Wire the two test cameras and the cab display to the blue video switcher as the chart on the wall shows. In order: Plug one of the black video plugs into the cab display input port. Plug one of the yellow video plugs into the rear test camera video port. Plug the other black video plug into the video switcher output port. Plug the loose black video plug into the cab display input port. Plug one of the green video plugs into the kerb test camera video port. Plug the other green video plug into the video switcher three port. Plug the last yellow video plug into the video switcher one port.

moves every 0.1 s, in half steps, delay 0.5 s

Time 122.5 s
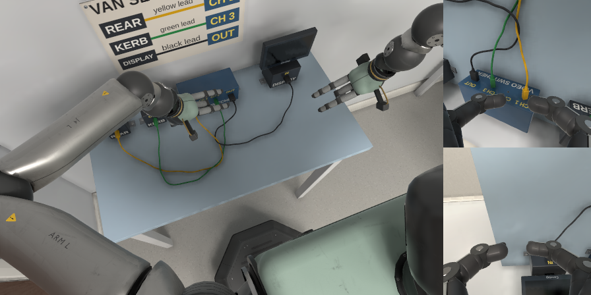C566 R588667367491597525406500465021t500480629i523602629m500518631r477602629e663582327 L476672353521592534410532471027t500523629i523399631m500478631r477398629e413590271

hold
hold
hold
hold
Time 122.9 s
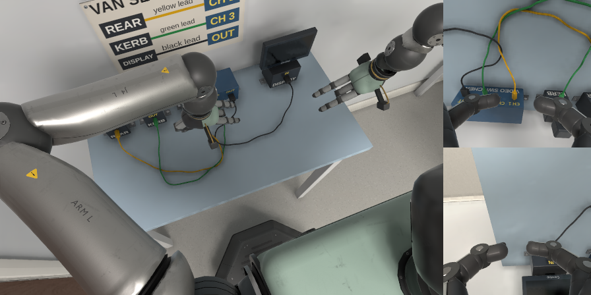C566 R588667367491597524406500465021t500480629i523602629m500518631r477602629e663582327 L480665341493596525405500470039t500529629i523399631m500473631r477398629e426573285

hold
hold
hold
hold
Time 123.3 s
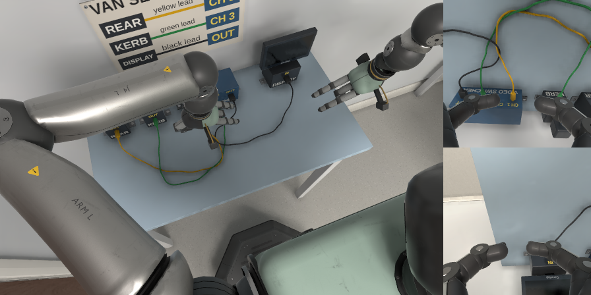C566 R588667367491597524406500465021t500480629i523602629m500518631r477602629e662582327 L479665341492597524405499470040t500530629i523399631m500472631r477398629e427572286

hold
hold
hold
hold
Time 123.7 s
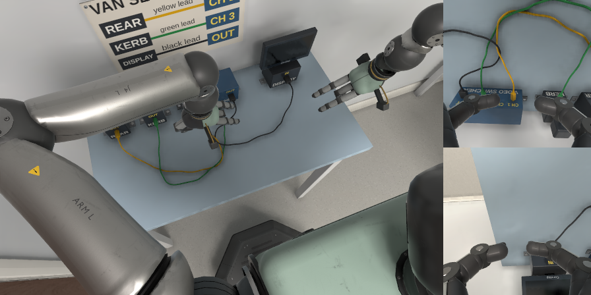C566 R588667367491597524406500465021t500480629i523602629m500518631r477602629e663582327 L480665341492597524405499470040t500530629i523399631m500472631r477398629e428572286

hold
hold
hold
hold
